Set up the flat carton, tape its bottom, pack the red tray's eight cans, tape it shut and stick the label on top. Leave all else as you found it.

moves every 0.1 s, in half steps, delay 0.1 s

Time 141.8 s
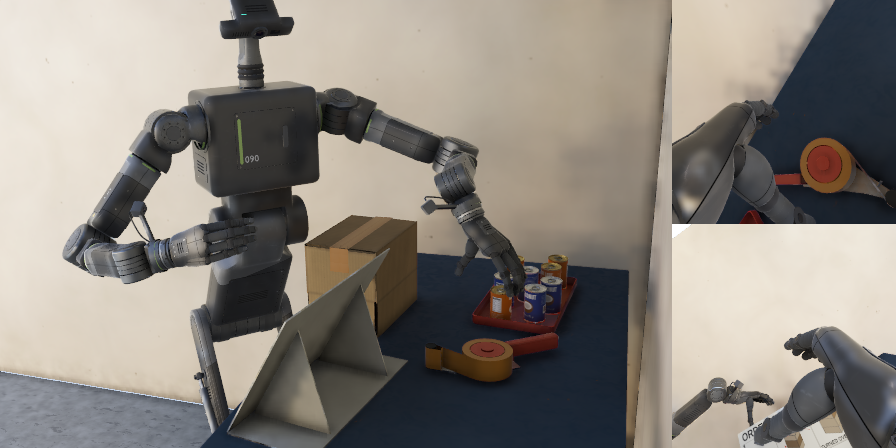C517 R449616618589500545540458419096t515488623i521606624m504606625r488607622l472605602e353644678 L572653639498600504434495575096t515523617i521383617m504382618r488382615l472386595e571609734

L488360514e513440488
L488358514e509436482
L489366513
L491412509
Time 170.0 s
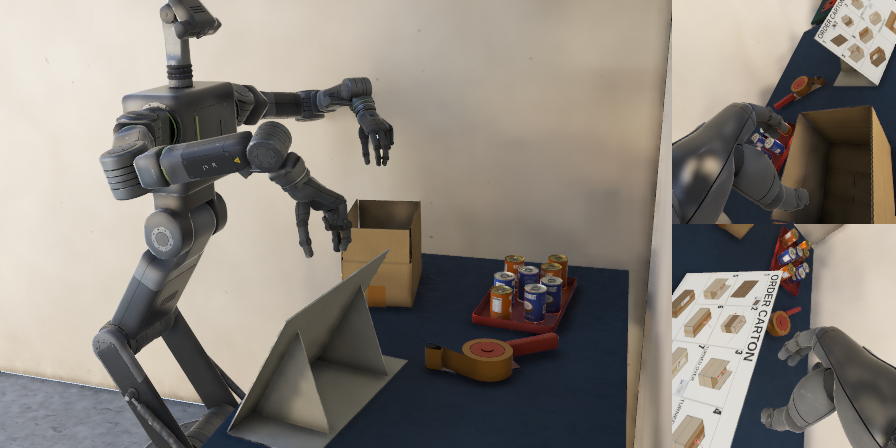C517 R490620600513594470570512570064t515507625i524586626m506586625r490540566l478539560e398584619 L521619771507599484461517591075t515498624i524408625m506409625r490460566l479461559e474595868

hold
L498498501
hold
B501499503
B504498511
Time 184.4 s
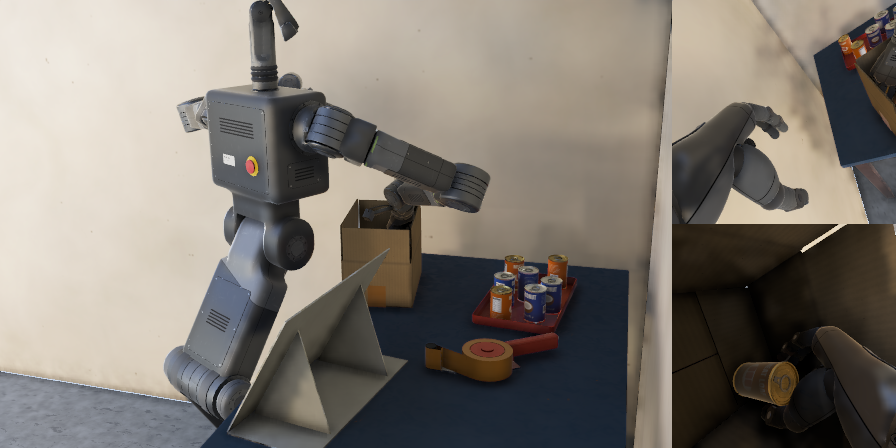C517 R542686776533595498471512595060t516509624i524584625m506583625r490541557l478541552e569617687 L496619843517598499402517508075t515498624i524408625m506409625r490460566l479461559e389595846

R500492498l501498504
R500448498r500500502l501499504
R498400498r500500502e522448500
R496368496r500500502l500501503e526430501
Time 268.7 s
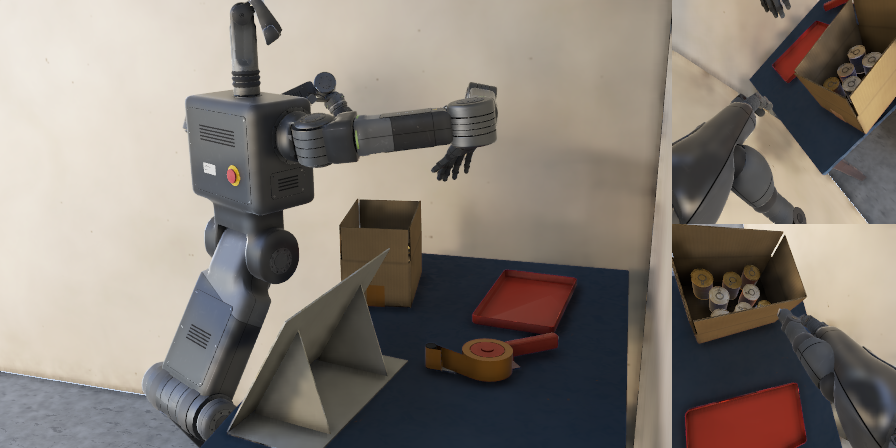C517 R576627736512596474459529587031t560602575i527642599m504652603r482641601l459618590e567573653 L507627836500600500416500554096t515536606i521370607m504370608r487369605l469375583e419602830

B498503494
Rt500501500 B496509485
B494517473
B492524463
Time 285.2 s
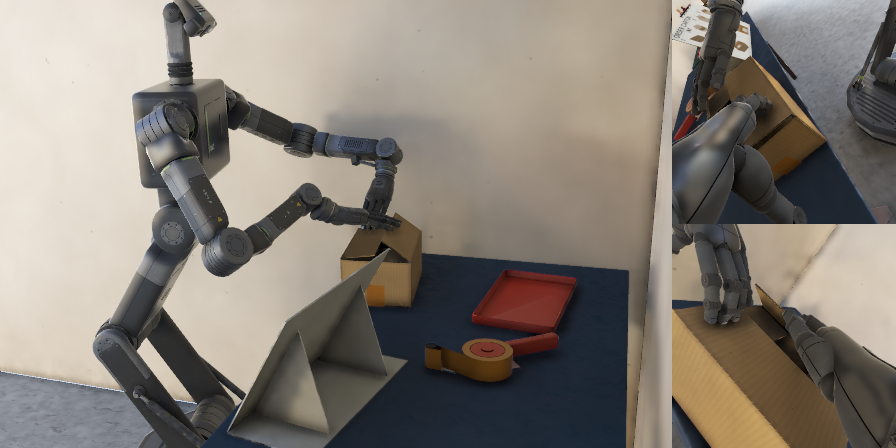C517 R514670760532594514592466520028t556604574i527641599m504653603r483644598l461621587e433649683 L522673809500600498536502593096t515536606i521370606m503372610r487369604l469375584e467621866

R498404498504500512500i500502498e549466506 L499372496502496500500m500499499
R493420491501502510500i500500499 L499374492502492500500m501495497
R491432477501506508500i500499500 L503388479500482500500m501495497
R489438463501508504500 L507410463500468500500m501496498e514468502
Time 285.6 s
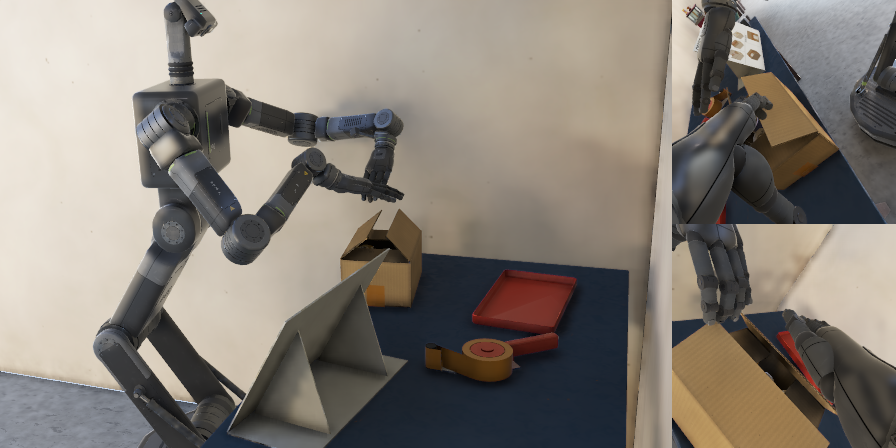C517 R514650760525596516594473519029t556604574i527642599m504653602r483644598l460621588e443642684 L522650809500600500533500594096t515536606i521370606m503374610r487369604l469375584e469613869

R487442445502512502500i500503496 L513428448500454500500m500498499
R485444433500514500500 L516446437500444500500
R482444426500514500500 L519454431500436500500
R480444424500514500500 L519458427500434500500
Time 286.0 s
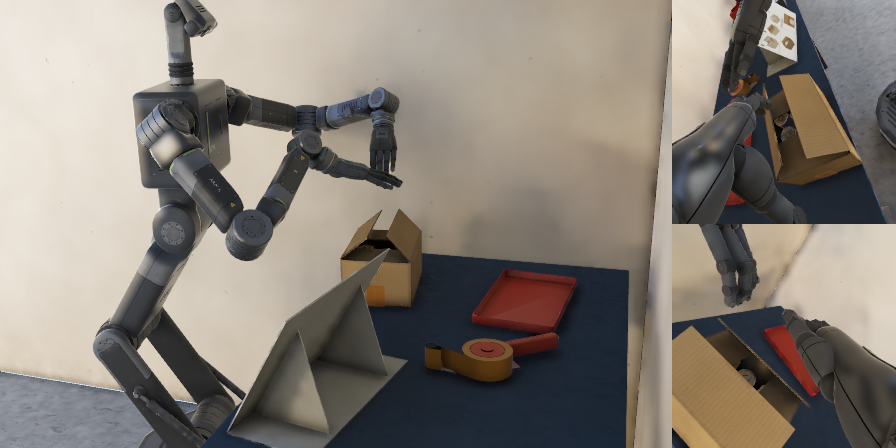C517 R512639751524596514596474512028t556604574i526640601m504653602r483644598l460621588e444639680 L525635800500600500506500600096t515536606i521370606m504370608r487369604l469375584e471608869

R482446424500516500500 L519458427498434500500
R482444424500516500500e497470458 L521458427498432500500
R482446424500516502500 L521458429498432500500
R482446424500516502500 L519458429500432500500
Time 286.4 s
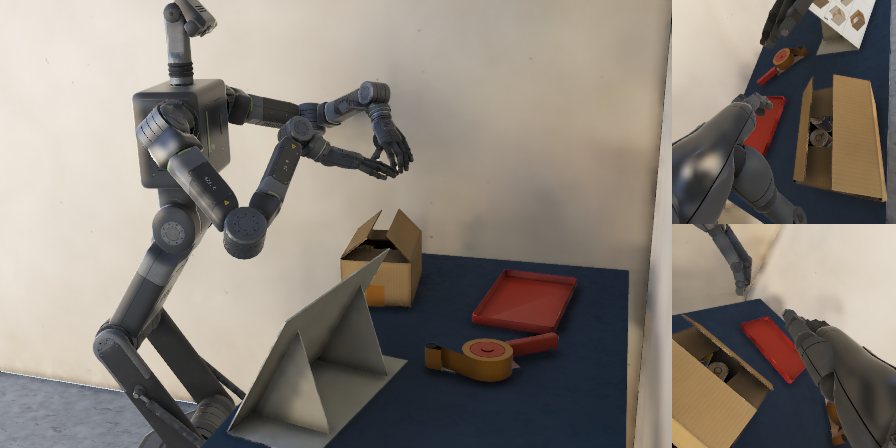C517 R508628736525596512597474502028t556604574i526640601m504653602r483644598l460621588e443634672 L529628786500600500461500592096t515536606i521370606m504370608r487369604l469375584e475606864

R486456439500512500500 L515466442500446498500
R492474469 L506480469500472498500
R495492493498502500500
hold
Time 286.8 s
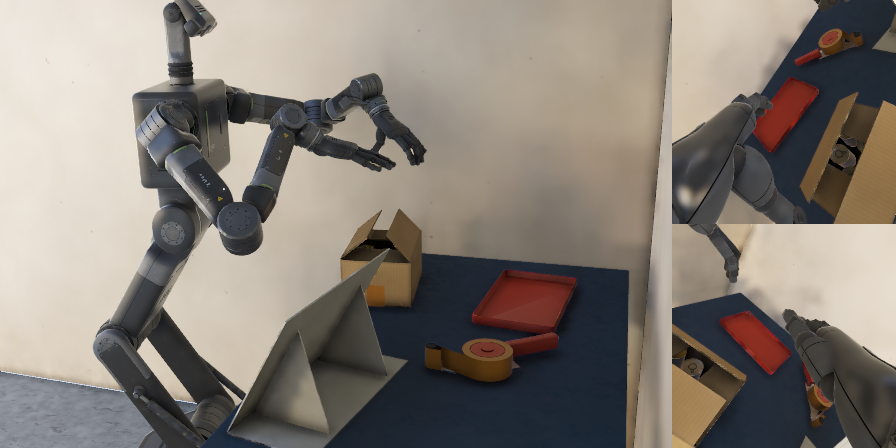C517 R506620724526596511596474494028t556604574i526640601m504653602r483644598l460621588e442630666 L533621774500600500431500573096t515536606i521370606m504370608r487369604l469375584e481602856

hold
hold
hold
R498498498 B501500498
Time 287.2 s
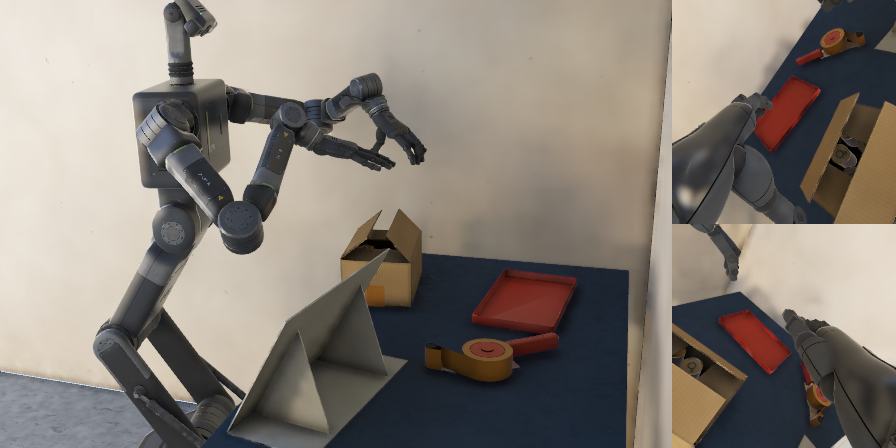C517 R506620724526596510597475494028t556604574i526640601m504653602r483644598l460621588e442630666 L533621775500600500431501573096t515536606i521370606m504370608r487369604l469375584e481602856

B502501493
B504502485
B507503476
B510504468
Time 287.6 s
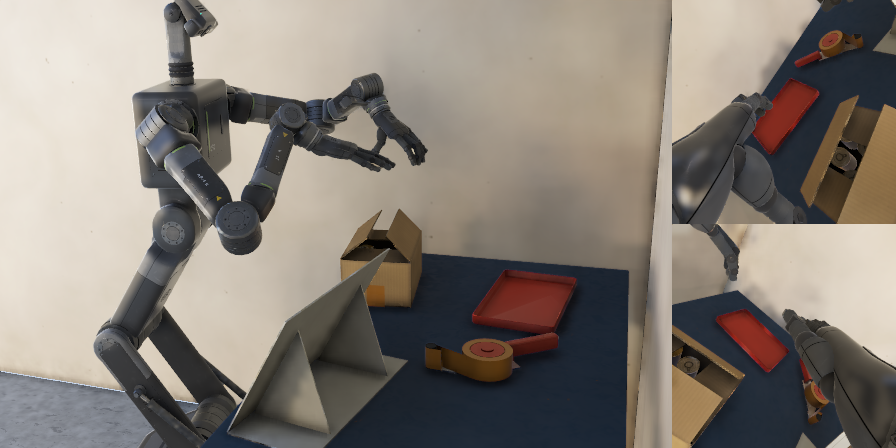C517 R505620722526596509596475492028t556604574i526640601m504653602r483644598l460621588e441630665 L533621772501600500433501574096t515536606i521370606m504370608r487369604l469375584e483602855

B512505460
B514505453
B516506446
B518507440
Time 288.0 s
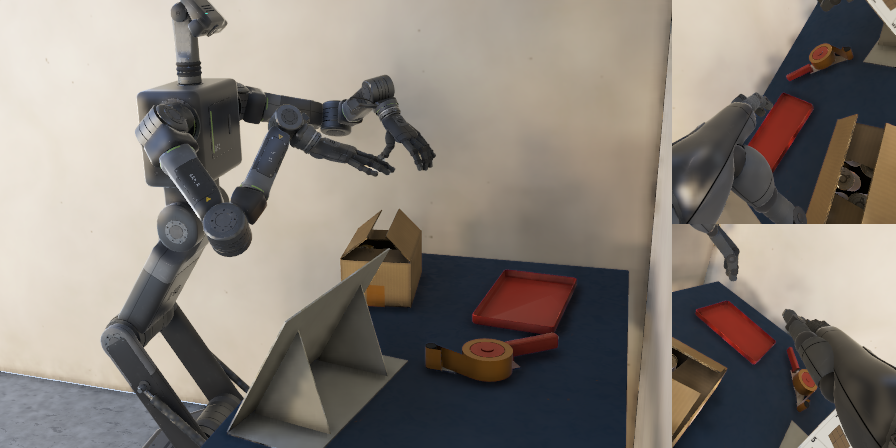C517 R505620712527596506595475481028t556604574i526640601m504653602r483644598l460621588e434630662 L538621758500600500442500581096t515536606i521370606m504370608r487369604l469375584e498602846

L497498499 B519507435
B521508429
B522508425
B523509421
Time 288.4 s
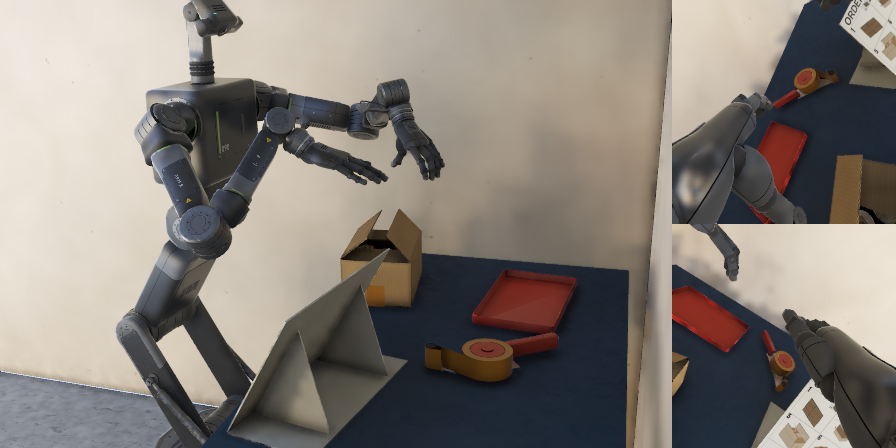C517 R501620694527596501590475464028t556604574i526640601m504653602r483644598l460621588e422630659 L542621734500600500458500591096t515536606i521370606m504370608r487369604l469375584e519602827

L498498501 B524509418
B525509416
B525509416
B525509415
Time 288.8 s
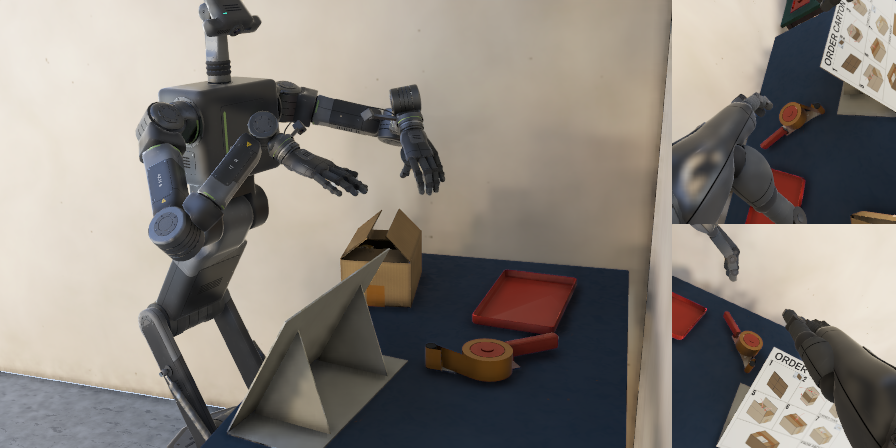C517 R491620674527596494578475443028t556604574i526640601m504653602r483644598l460621588e406630658 L541621702500600500481500598096t515536606i521370606m504370608r487369604l469375584e540602799

B525509416
B525509417
B525509418
B523508422
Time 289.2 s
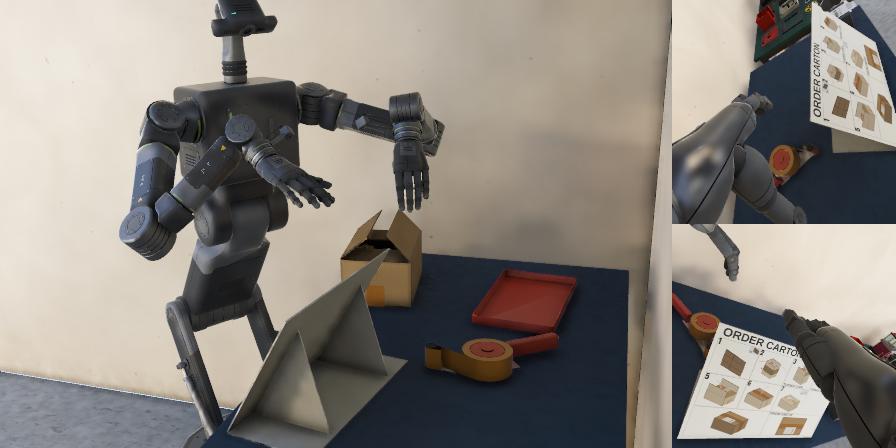C517 R476620656525596488562475426028t556604574i526640601m504653602r483644598l460621588e390630662 L531621671500600500506500600096t515536606i521370606m504370608r487369604l469375584e555602764

B522508426
B521508429
B519507436
B517506442
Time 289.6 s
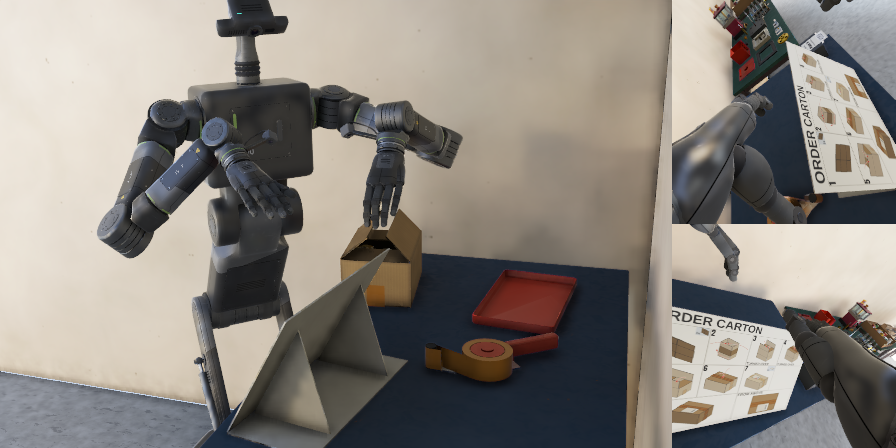C517 R459620643521596483544475414028t556604574i526640601m504653602r483644598l460621588e377630668 L517621646500600500528500596096t515536606i521370606m504370608r487369604l469375584e560602732

B515506447
B514506453
B512505461
B509504469
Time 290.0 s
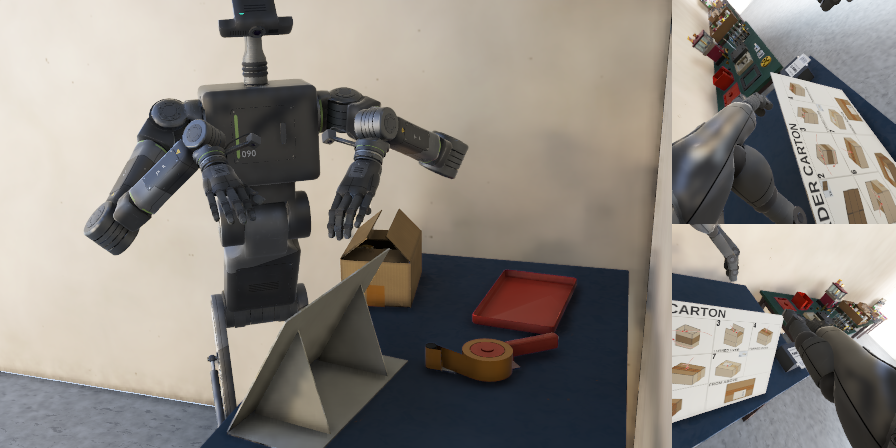C517 R445620637518596480530475408028t556604574i526640601m504653602r483644598l460621588e368630674 L502621630500600500543500590096t515536606i521370606m504370608r487369604l469375584e559602708

B506502478
B504501486
B502501493
hold
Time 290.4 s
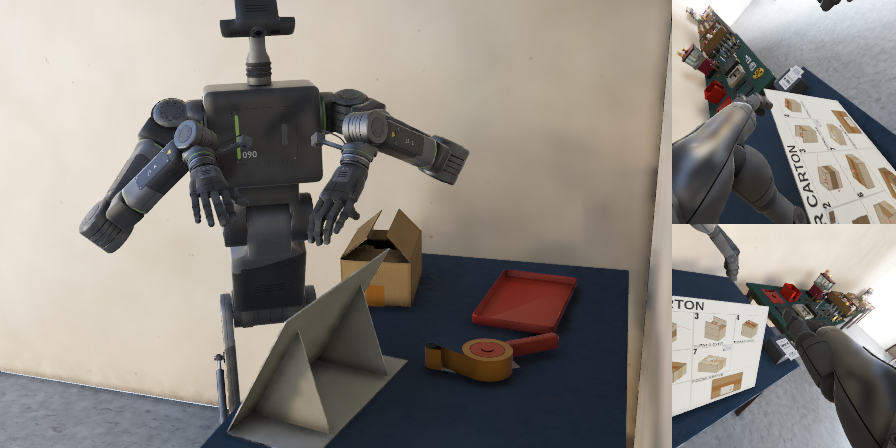C517 R439620634517596478523475406028t556604574i526640601m504653602r483644598l460621588e364630678 L496621624500600500549500587096t515536606i521370606m504370608r487369604l469375584e558602697

hold
hold
hold
hold
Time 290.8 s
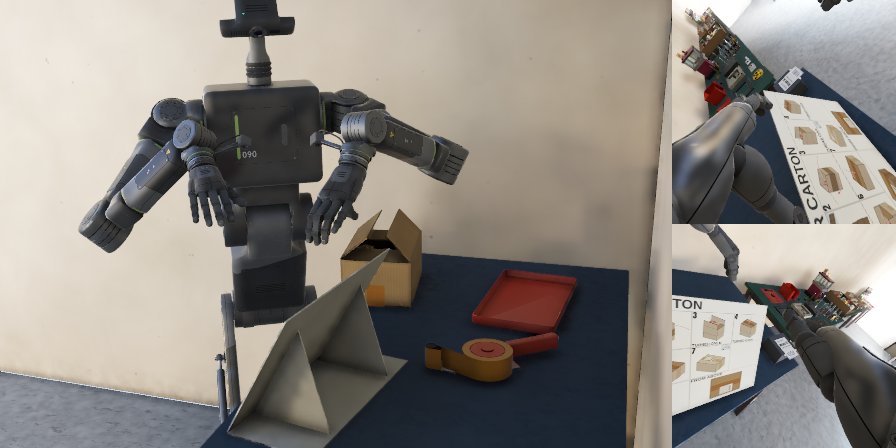C517 R439620634517596478523475406028t556604574i526640601m504653602r483644598l460621588e364630678 L495621624500600499549500587096t515536606i521370606m504370608r487369604l469375584e558602697

L550494515500476500500t500498503i500503503m500502502r500502502l501502503
L603490529500454500500t500495505i500505505m500505504r500505504l501504505
L638486537500440500500m500505504r500505504l501504505
L637488539500440500500t500497503i500505504m500505504r500505504l501504505
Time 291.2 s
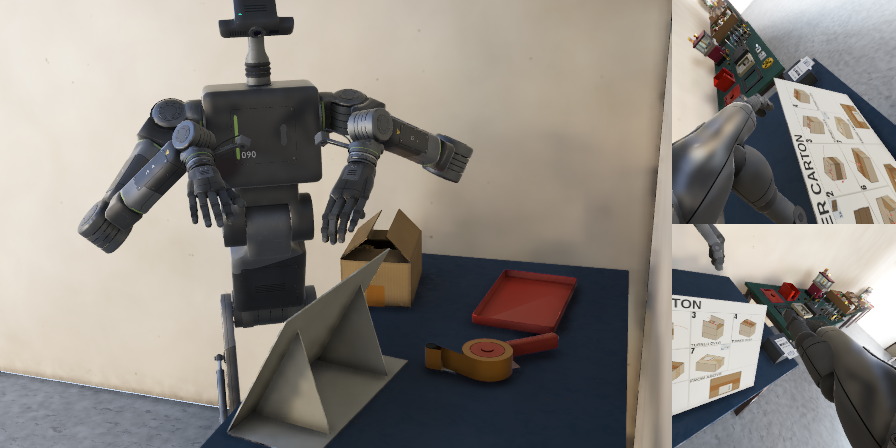C517 R438620634517596478523475406028t556604574i526640601m504653602r483644598l460621588e364630678 L504621626500600500536500593096t515534608i521372609m504372610r487372606l470377586e563602702

L636488537500440500500t500498502i500505504m500504504r500504504l501503503
L634488535500440500500t500498502m500503503r500503503l501502502
L630490534502440500500t500497502
L628492534502442498500t500499501i500502501m500501500e536478561
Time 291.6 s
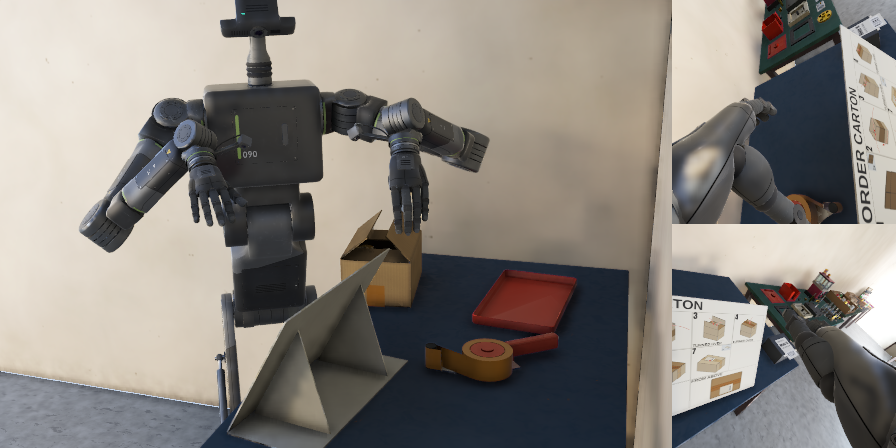C517 R439620634517596478523475406028t556604574i526640601m504653602r483644598l460621588e364630678 L532619633500600499496501600096t515530612i521378614m504377615r487377611l471382591e574600716

L618504532502446498500t500494503i500505502m500503501
L607516526500452498500t500499501i500501500m500501500
L592536521500460500500t500496502i500502501m500502501
L577554515500468500500t500502499i500497499m500499500
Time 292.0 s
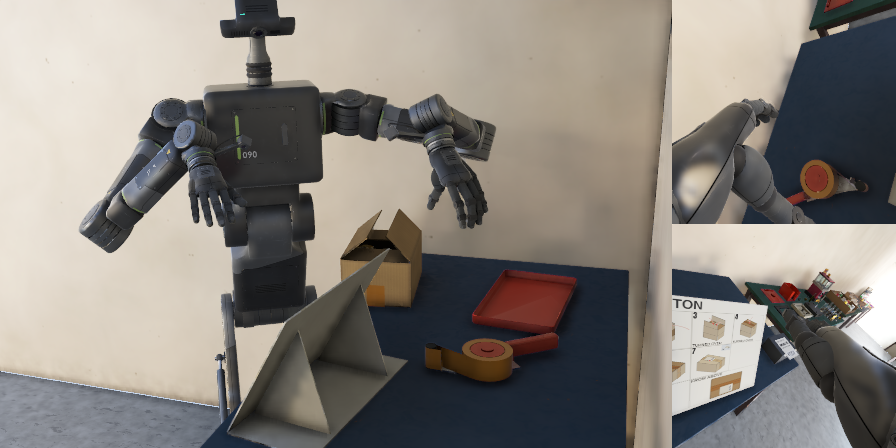C517 R439620634517596478523475406028t556604574i526640601m504653602r483644598l460621588e364630678 L556620639500600500459500591096t515526615i521382616m504380616r487378612l472382591e580597727

L560574508500476498500
L544592501500482498500
L529610497500488498500
L517622493500494500500
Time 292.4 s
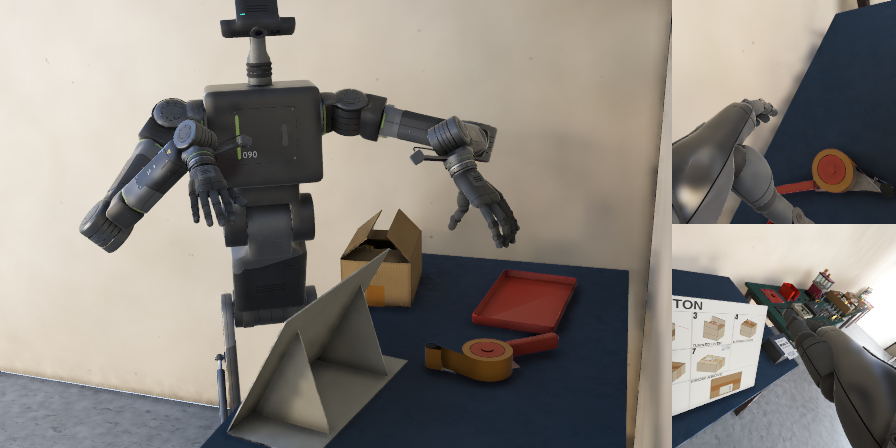C517 R439620634517596478523475406028t556604574i526640601m504653602r483644598l460621588e364630678 L569634640500600500443500582096t515527614i521379615m504379616r487378612l472382591e582600734

L510630489e489536502
L508636487
L506634487
L506628491
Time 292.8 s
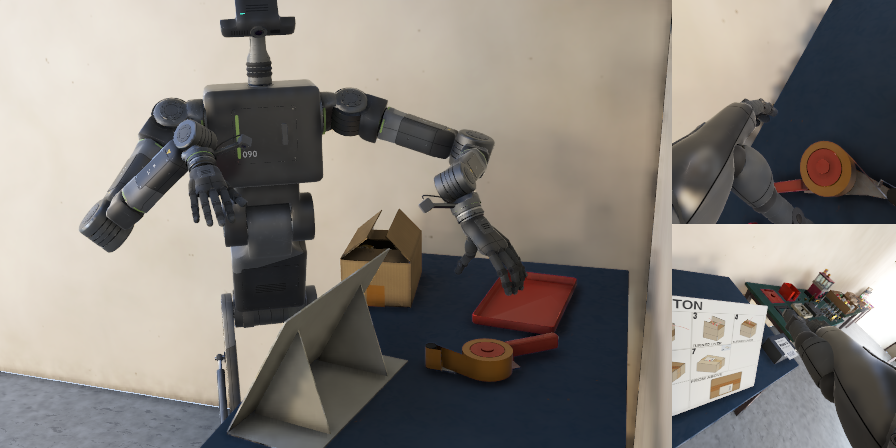C517 R439620634517596478523475406028t556604574i526640601m504653602r483644598l460621588e364630678 L573659638500600501441499581096t515527614i521379615m504379616r487378612l472382591e580608734

L503582494
L498530498
hold
hold
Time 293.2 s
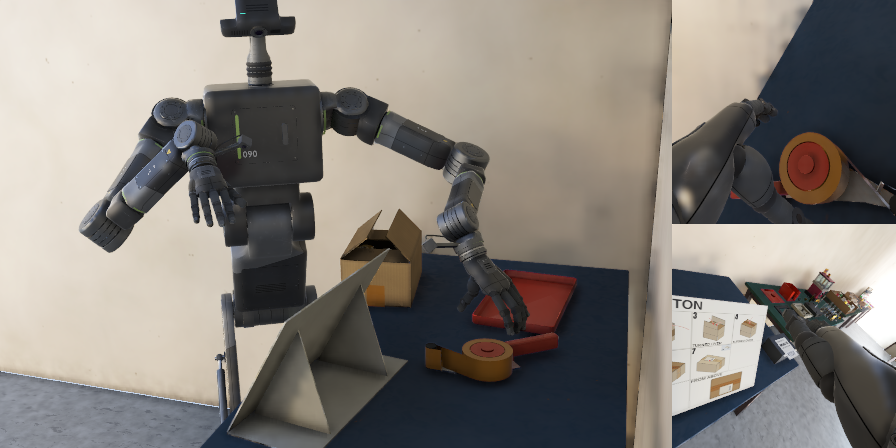C517 R439620634517596478523475406028t556604574i526640601m504653602r483644598l460621588e364630678 L574677636500600500441499581096t515527614i521379615m504379616r487378612l472382591e576615733

hold
hold
hold
L498496500
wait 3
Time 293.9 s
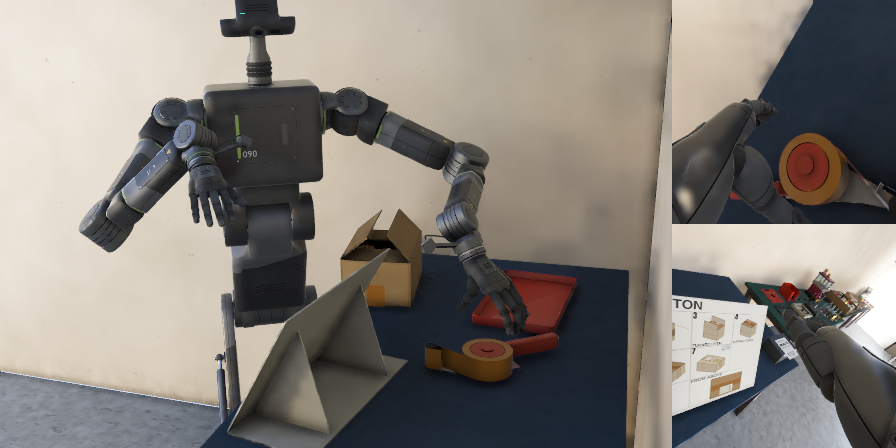C517 R439620634517596478523475406028t556604574i526640601m504653602r483644598l460621588e364630678 L573677636500600500441500581096t515527614i521379615m504379616r487378612l472382591e576615732

L498538498
L499576494500498500500
L496590497e478534484
L498570500
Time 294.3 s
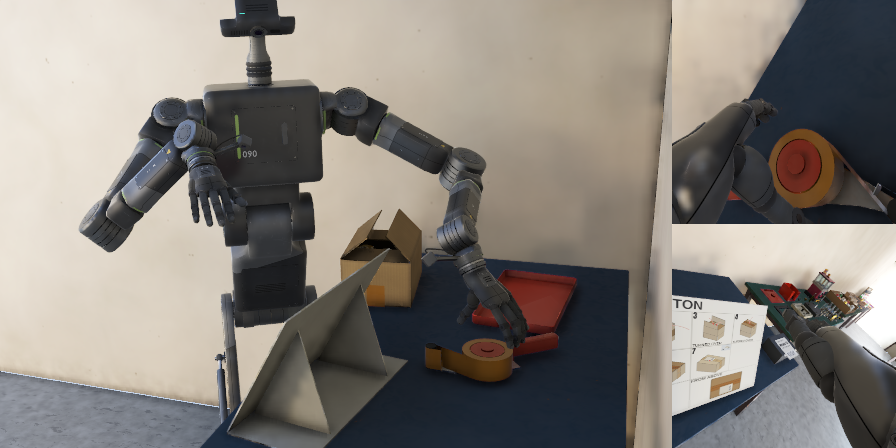C517 R439620634517596478523475406028t556604574i526640601m504653602r483644598l460621588e364630678 L574687635499600501440499580096t515527614i521379615m504379616r487378612l472382591e574618731

L500550502498500498500
L498540502
L498524502
hold
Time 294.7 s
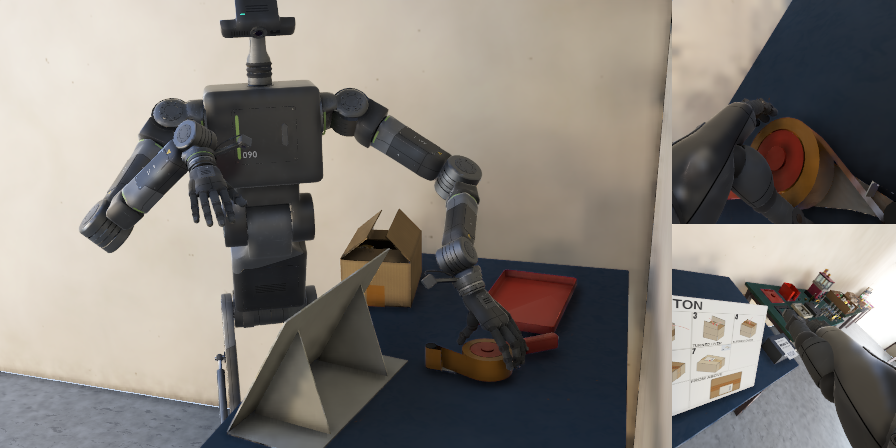C517 R439620634517596478523475406028t556604574i526640601m504653602r483644598l460621588e364630678 L574698635500600500440500580096t515527614i521379615m504379616r487378612l472382591e571623729

hold
hold
Lt500497502i500504503m500503502r500503502l500502502
Lt500495503i500506504m500505504r500505504l500504504
Li500506504r500505504l500505504
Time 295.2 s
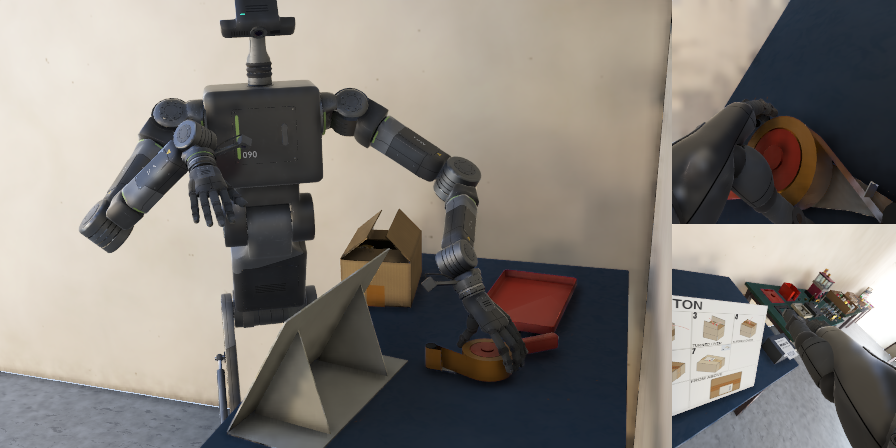C517 R439620634517596478523475406028t556604574i526640601m504653602r483644598l460621588e364630678 L574698635500600500440500580096t515526615i521381616m504381617r488379613l472383592e570624729

Lt500497502i500506504m500505504r500506504l500505504
Li500506503m500506503r500506504l500505504
Lt500498501i500506504m500506503r500506503l500505504
Lt500497502i500506503m500506503r500506503l500505504
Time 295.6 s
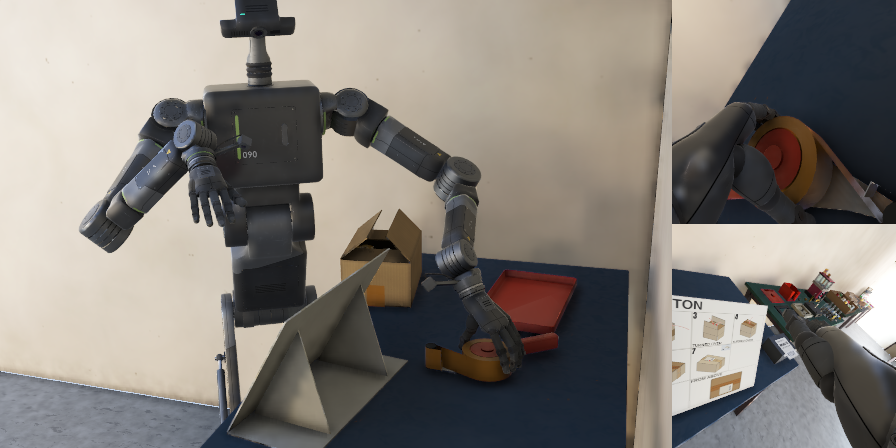C517 R439620634517596478523475406028t556604574i526640601m504653602r483644598l460621588e364630678 L574698635500600500440500580096t515522618i521389621m504388622r488387619l471390598e570623729

Lt500496502i500501500m500505503r500506503l500504503
Li500500499m500505502r500505502l501506504
Lt500496502m500505501r500505501
Lt501500500m500505500r500505500
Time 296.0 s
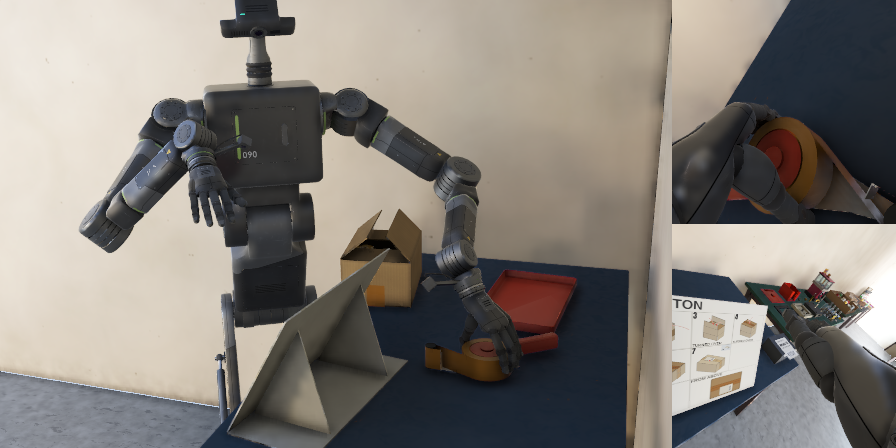C517 R439620634517596478523475406028t556604574i526640601m504653602r483644598l460621588e364630678 L574698635500600500440500580096t515518620i521390622m504394625r488394622l472396603e570623729

Lt500501499i500498499m500505500r500505500l500503502
Lt500492503i500502501m500502501r499500500l499500500
Lt500478505i500509503m500505501r500499500l500499500
Lt501465506i499516505m500509501
Lt501465504i499516504m500513501r501506501
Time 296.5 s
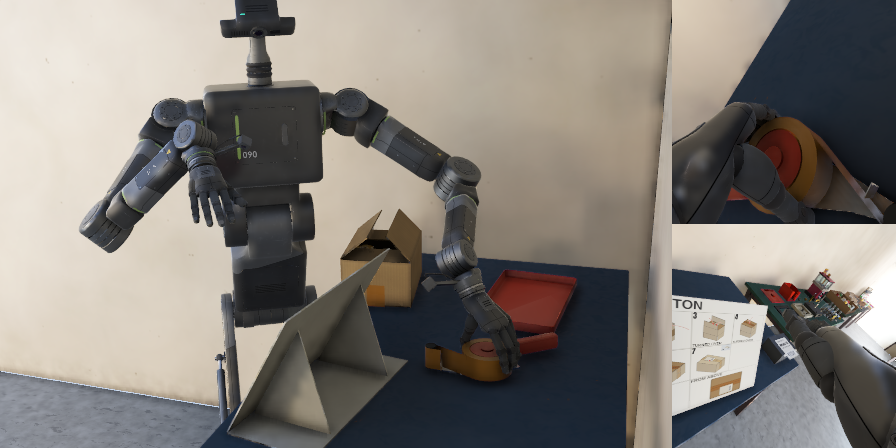C517 R439620634517596478523475406028t556604574i526640601m504653602r483644598l460621588e364630678 L573698635500600500440500580096t515514621i521392622m504395626r487397622l472399604e570623729

L500490500t500469503i499517504m500516501r500508502
L500446502m501517501
L498392502
L498354502t497471502r501507501
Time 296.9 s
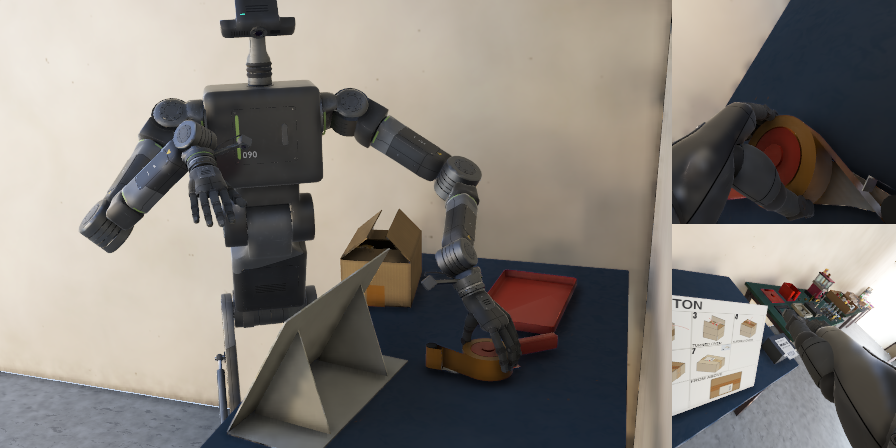C517 R439620634517596478523475406028t556604574i526640601m504653602r483644598l460621588e364630678 L574696635500600501440499580096t517510623i521392622m504394625r487397622l472398604e571622730

L493346505e532440514
L490346509e529440511
L488348510t495472502i500519505e525442508
L489354514
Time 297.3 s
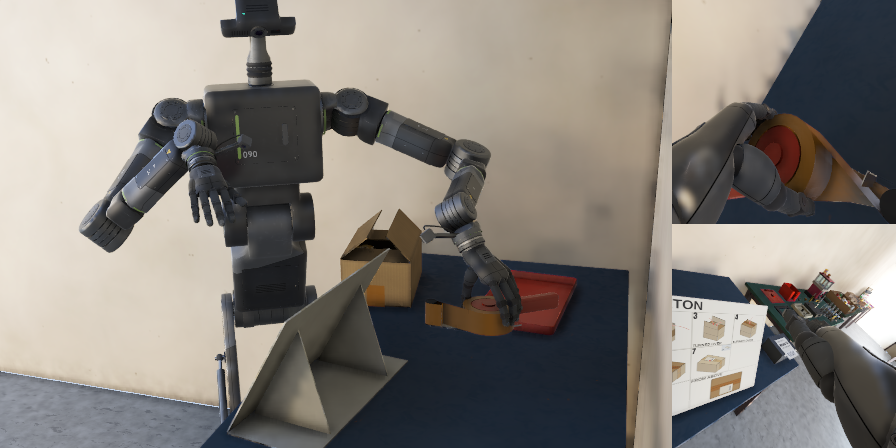C517 R439620634517596478523475406028t556604574i526640601m504653602r483644598l460621588e364630678 L573668636500600500440500580096t518509623i521390621m504392625r486395621l472398603e578611733

L489352514
L487350516t494472502i500520505r502509502
L486350514
L486352514
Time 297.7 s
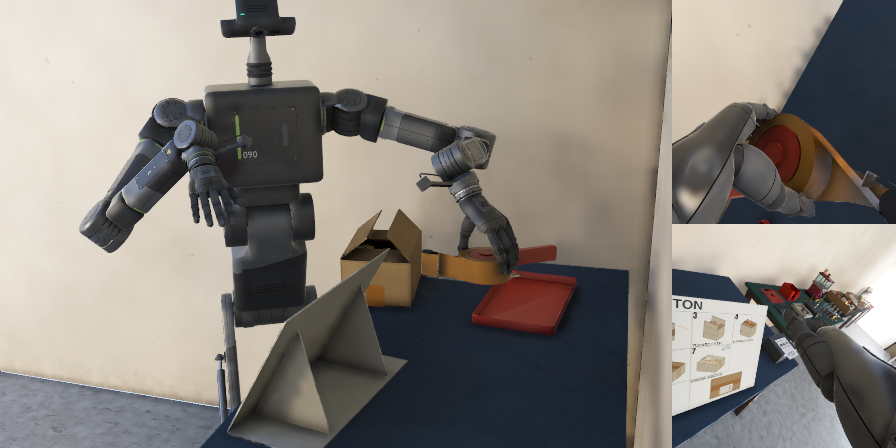C517 R439620634516596478523475406028t556604574i526640601m504653602r483644598l460621588e364630678 L571641639500600500440500580096t517509623i521390621m504392625r487395621l472398603e581602734

L487362514t494473502m501520501
L490406511e501466484
L495458505e501482494
L498490502
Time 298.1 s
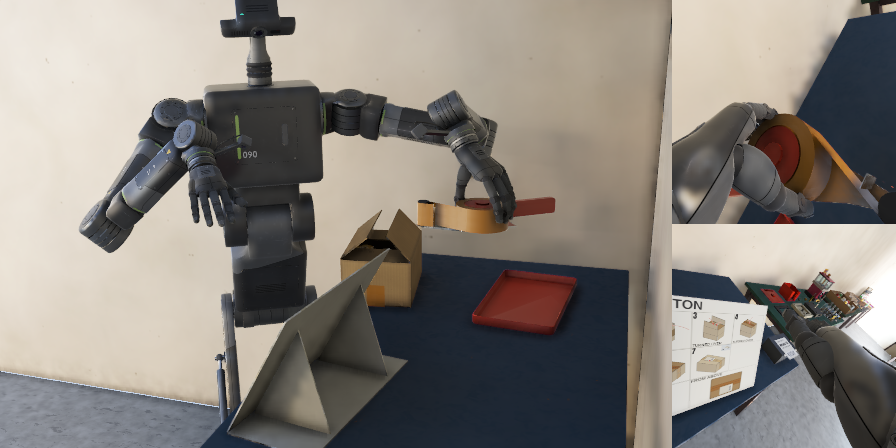C517 R439620634517596478523475406028t556604574i526640601m504653602r483644598l460621588e364630678 L569616641500600500440500580096t516509623i522390621m504392625r487394621l472398603e581595730

hold
hold
hold
Lt495474502i499521505
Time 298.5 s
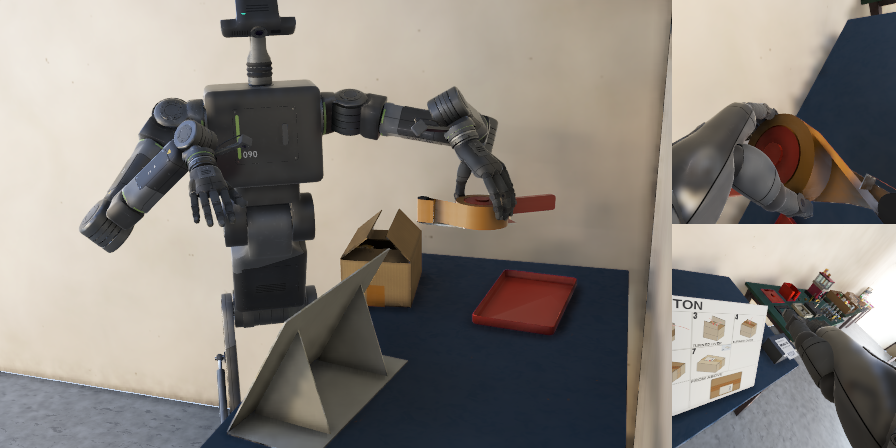C517 R439620634517596478523475406028t556604574i526640601m504653602r483644598l460621588e364630678 L569616641500600500440500580096t515509623i522390621m504392625r487394621l472398603e581595730

L495492503
L495494503
L495494503
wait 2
Rt503498501i500501498l500501498
Rt518481511i499494506m500494506r500498502 Lt495475502r502510502
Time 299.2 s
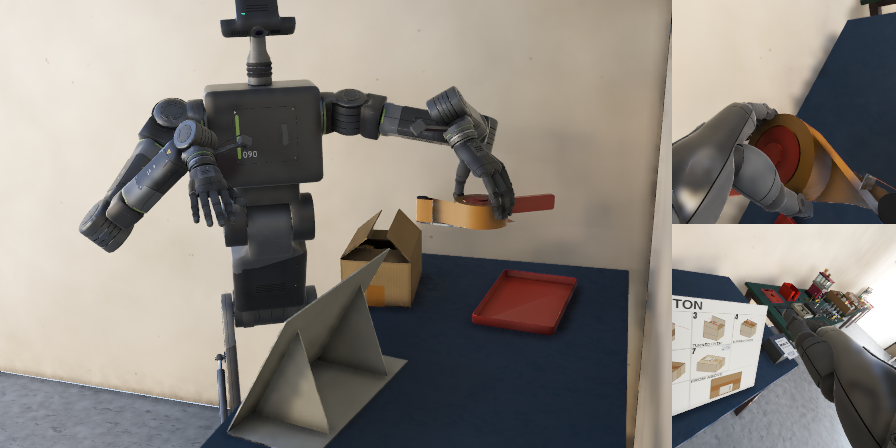C517 R439620634517596478523475406028t556604574i526640601m504653602r483644598l460621588e364630678 L569616641500600500440500580096t515509623i522391621m504392625r487394621l472398603e581595730

Rt521453530i497482515m500480516r501490510l502499501
Rt499425543i496473519m500464521r503476518l505494507
Rt456411539i496475514m499467514r504470519l508490510
Rt445430520i498485507m499475507r503480511l509488509
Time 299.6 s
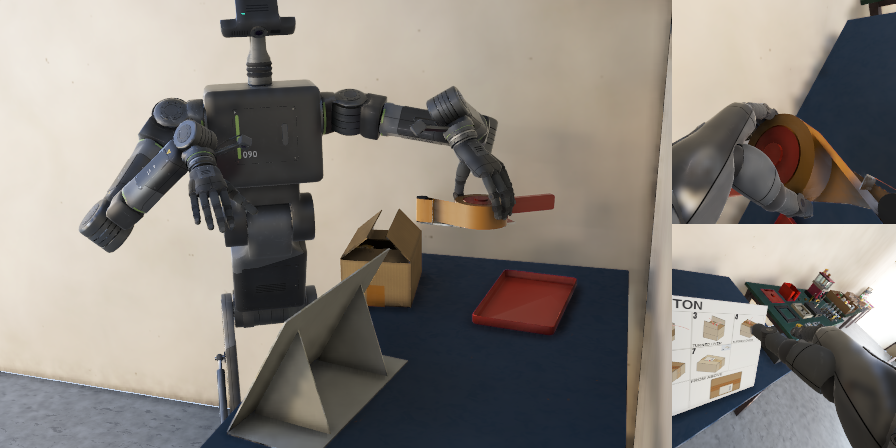C517 R439620634517596478523475406052t576560604i523621617m505632618r484633609l463617592e364630678 L569616641500600500440500580096t515509623i522391621m505392625r488394621l472398603e581595730

Rt460460503m500488502r502486506
Rt483482497l503496503
Rt490494498 Lt496476502i498522505m500521501r501511502
R499488496495492495500 L475486502495512503500
